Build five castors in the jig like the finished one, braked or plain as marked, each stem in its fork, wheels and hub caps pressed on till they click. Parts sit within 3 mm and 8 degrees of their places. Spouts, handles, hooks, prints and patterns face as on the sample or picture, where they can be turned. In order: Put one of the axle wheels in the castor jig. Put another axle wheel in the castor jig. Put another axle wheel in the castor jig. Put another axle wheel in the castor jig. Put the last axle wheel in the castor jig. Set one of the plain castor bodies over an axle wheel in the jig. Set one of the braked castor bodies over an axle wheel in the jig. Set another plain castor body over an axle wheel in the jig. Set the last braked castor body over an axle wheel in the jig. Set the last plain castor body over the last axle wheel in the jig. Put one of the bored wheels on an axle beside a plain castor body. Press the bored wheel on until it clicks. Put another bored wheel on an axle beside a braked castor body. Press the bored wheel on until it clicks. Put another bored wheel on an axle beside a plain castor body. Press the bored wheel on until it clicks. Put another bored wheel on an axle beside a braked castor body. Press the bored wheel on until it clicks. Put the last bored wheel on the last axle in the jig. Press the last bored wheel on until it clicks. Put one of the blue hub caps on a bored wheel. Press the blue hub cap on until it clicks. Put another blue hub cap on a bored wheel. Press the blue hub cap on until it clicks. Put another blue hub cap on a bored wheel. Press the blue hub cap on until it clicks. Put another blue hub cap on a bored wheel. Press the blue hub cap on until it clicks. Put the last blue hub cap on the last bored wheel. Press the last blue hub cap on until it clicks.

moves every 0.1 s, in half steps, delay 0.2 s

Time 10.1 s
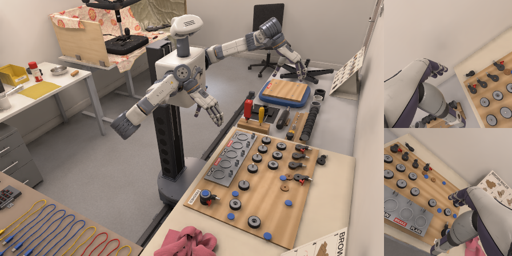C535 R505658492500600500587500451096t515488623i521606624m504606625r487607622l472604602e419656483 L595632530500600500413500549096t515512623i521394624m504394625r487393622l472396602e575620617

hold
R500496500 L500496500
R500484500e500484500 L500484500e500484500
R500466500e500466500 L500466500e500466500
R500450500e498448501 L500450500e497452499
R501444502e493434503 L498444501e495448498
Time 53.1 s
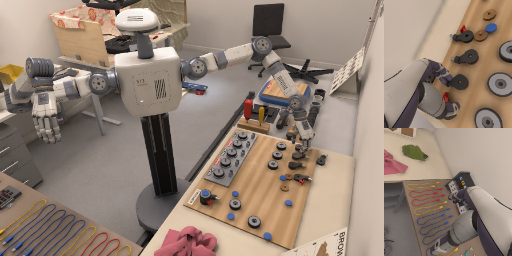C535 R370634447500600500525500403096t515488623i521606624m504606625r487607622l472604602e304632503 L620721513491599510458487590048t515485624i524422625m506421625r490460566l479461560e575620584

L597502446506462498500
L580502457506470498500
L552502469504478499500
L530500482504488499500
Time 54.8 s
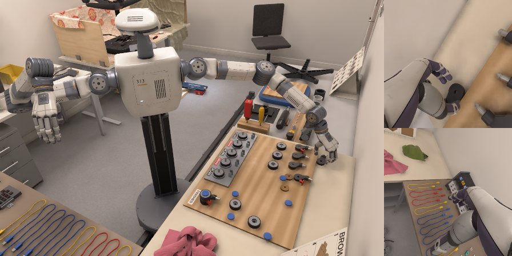C535 R370634447500600500525500403096t515488623i521606624m504606625r487607622l472604602e304632503 L643729500499599515439488578048t515485624i524422625m506421625r490460566l479461560e578645567

L501510502t500495500i500505500m500505500
Lt500496500i500499500m500499500
Li500498500m500499500
Lt500495500
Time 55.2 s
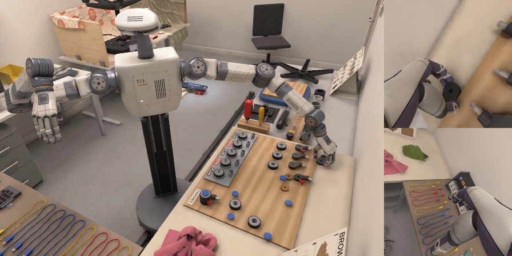C535 R370634447500600500525500403096t515488623i521606624m504606625r487607622l472604602e304632503 L643733500499599515439488578040t515482624i524428625m506427626r490460566l479461560e577647566

Lt500495500
Lt500494500
hold
Lt500495499i500502500m500502499l500500499
Lt500489497i499505499m500505498r500500498l500500498
Lt501482496i499508499m500509498r500500497l501500497
Lt501479495i499509498m500510497r500500497
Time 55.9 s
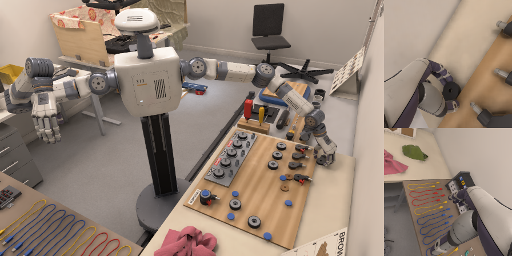C535 R370634447500600500525500403096t515488623i521606624m504606625r487607622l472604602e304632503 L643733501499599515439488578039t515481625i524426625m506426625r490460566l478461560e577647566

Lr500500497l501499497
Lt501489498i499505499m500505499r500500499l500500499
L500504500t500499500i499500500m500501500r500500501l500500501
Lt500503500i500497500m500498500
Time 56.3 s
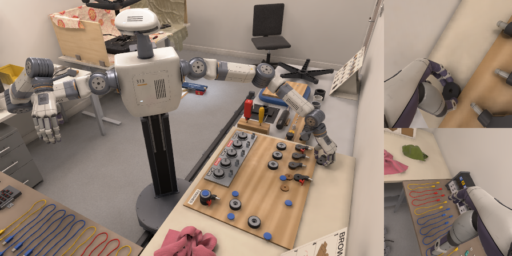C535 R370634447500600500525500403096t515488623i521606624m504606625r487607622l472604602e304632503 L643733500499599515439488578031t515476624i524429625m506429625r490460562l479461556e577647566

Lt500505500i500495500m500496500
Lt500506500i500495500m500495500
hold
hold
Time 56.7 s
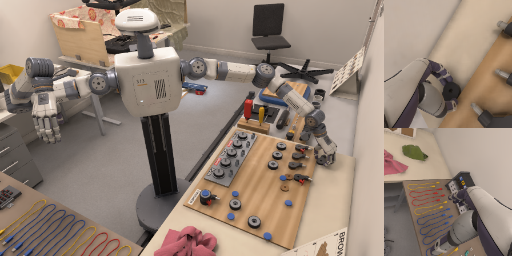C535 R370634447500600500525500403096t515488623i521606624m504606625r487607622l472604602e304632503 L643733500499599515439488578037t515478623i524425625m506425625r490460563l479461557e577647566

Lt501504500
Lt501504500
Lt501504501
Lt500503501
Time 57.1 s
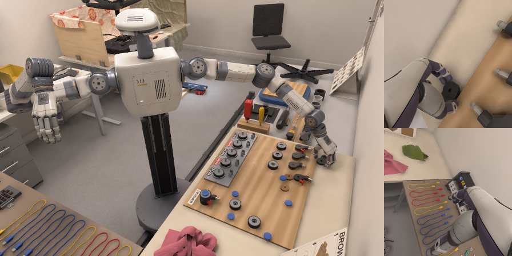C535 R370634447500600500525500403096t515488623i521606624m504606625r487607622l472604602e304632503 L643733500499599515439488578043t515481623i523423625m506422625r490460563l479461557e577647566

Lt500501500
hold
hold
hold
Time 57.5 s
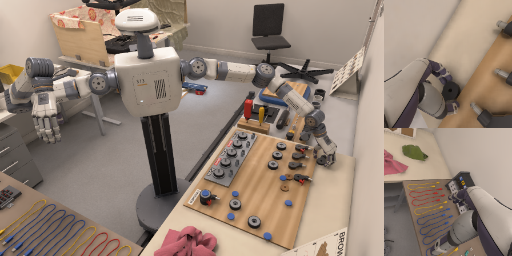C535 R370634447500600500525500403096t515488623i521606624m504606625r487607622l472604602e304632503 L643733500499599515439488578045t515483624i523423625m506422625r490460563l479461557e577647566

Lt500500501
L500502500500502500500
L501502502501504502500t500499500
L501502502501506502500
L501502502499506503500
L501502502498506501500t499496500i500504500m500504500r500500503l500500502
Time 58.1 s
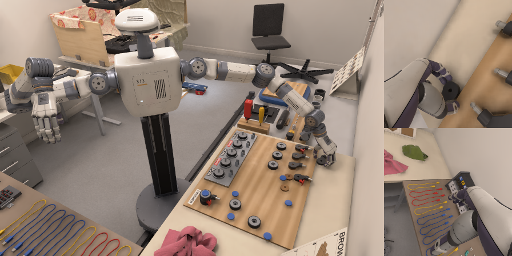C535 R370634447500600500525500403096t515488623i521606624m504606625r487607622l472604602e304632503 L643733501499599515440488579045t515483624i523423625m506422625r490460563l479461557e577647566

L501504502i500507500
Li500504500m500504500
L502506499t499496500i500501500m500499500
Li500499500m500499500
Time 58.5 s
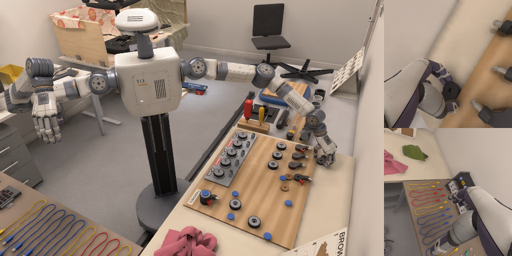C535 R370634447500600500525500403096t515488623i521606624m504606625r487607622l472604602e304632503 L643733501499599514443488581041t516481624i523426625m506425625r490460566l479461559e577648566

Lt499500500i501500500m500501500
L502506499500500500500t500495500i500503500m500504500r500500499
Lt500488498i499507499m500507499r500500497l500500498
Lt501480496i499509498m500509497l501500497
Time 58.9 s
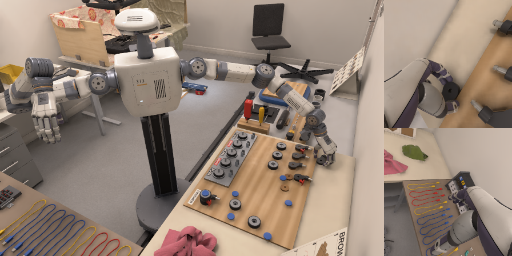C535 R370634447500600500525500403096t515488623i521606624m504606625r487607622l472604602e304632503 L643733501499599514443487581041t516481624i524426625m506425625r490460566l479461559e577648565

Lt501480495i499508498m500509497r500500497
Lt501481495i499509498m500510497r500500497l501499497
Lt501488498i499506499m500507499r500500498l500500499
Lt500497500i500502500m500502500r500500501l500500501
